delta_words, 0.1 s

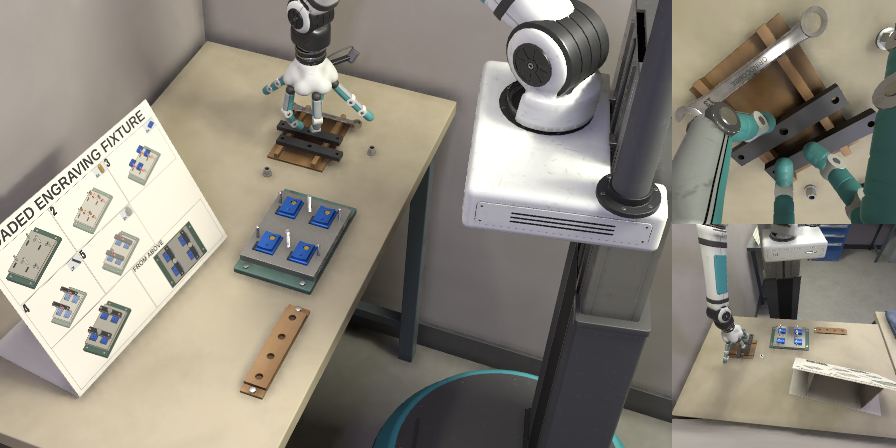R -39 1305 1640, -1 100 -1, -37 -1 -93, 36, tips 0 -26 147, 112 -36 130, 15 21 147, -15 21 147, -113 -37 129. Base. Camera 1364, 1 70 72, 100 -1 0

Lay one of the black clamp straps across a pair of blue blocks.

R left 1 down 2 near 1 tipaway 0 close 1t500500500i502500499m500500500r500500500l500500500 B500500500
